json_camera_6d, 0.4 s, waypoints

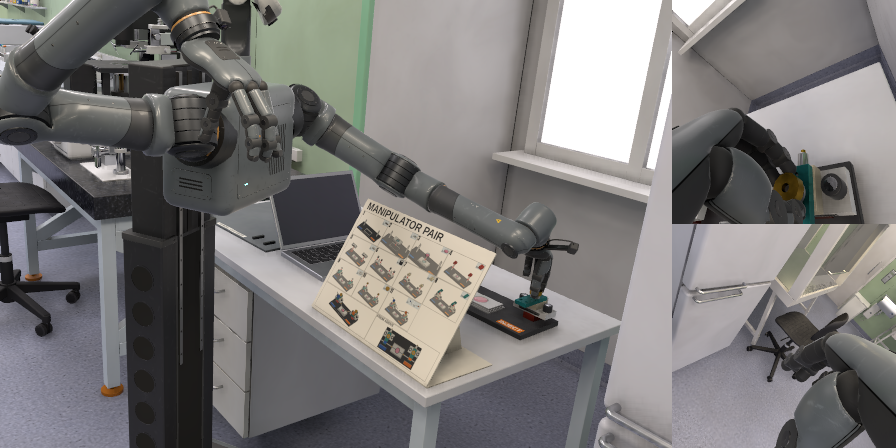R -134 -112 911, -7 95 31, 81 23 -53, 96, tips 17 -13 122, 29 106 123, 6 107 125, -18 107 121. L 485 158 1633, -8 95 31, -44 24 -87, 23, tips 17 -27 124, 25 -67 125, 6 -67 125, -13 -40 66. Base. Camera 715, 7 -95 -31
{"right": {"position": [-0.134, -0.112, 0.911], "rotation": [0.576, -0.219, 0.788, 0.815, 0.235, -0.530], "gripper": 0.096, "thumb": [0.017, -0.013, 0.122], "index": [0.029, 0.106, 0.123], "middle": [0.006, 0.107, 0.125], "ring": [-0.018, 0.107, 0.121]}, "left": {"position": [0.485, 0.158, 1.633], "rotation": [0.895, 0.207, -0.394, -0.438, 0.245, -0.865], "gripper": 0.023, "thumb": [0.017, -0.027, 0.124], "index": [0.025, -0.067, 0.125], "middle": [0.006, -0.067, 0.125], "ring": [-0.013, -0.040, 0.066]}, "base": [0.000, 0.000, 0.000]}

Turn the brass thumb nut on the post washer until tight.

{"right": {"position": [-0.134, -0.112, 0.912], "rotation": [0.576, -0.219, 0.788, 0.815, 0.235, -0.530], "gripper": 0.096, "thumb": [0.017, -0.013, 0.122], "index": [0.029, 0.106, 0.124], "middle": [0.006, 0.107, 0.125], "ring": [-0.018, 0.107, 0.121]}, "left": {"position": [0.484, 0.158, 1.633], "rotation": [0.543, 0.298, -0.785, -0.836, 0.105, -0.538], "gripper": 0.004, "thumb": [0.021, -0.063, 0.107], "index": [0.023, -0.046, 0.117], "middle": [0.006, -0.047, 0.116], "ring": [-0.013, -0.040, 0.061]}, "base": [0.000, 0.000, 0.000]}
